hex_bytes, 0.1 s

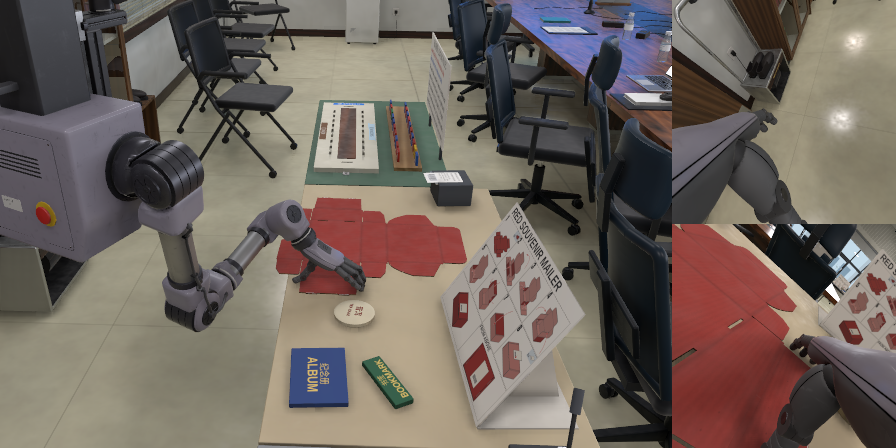R -9 889 1322, -1 100 -5, 100 0 -5, 96, tips 15 -36 108, 29 130 107, 5 132 108, -19 130 105, -44 122 85. L -741 791 1796, 36 90 -25, 66 -43 -61, 96, tips 15 38 107, 29 -132 105, 5 -133 106, -19 -133 102, -45 -124 83. Base. Camera 1664, 1 47 88, 100 -1 0

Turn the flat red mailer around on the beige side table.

8008008008008008000008017EB7E87FC8177ED80081C7E880481D7E48077E381A800800800800800800000800800800800800800800800800800800800800800800800800800
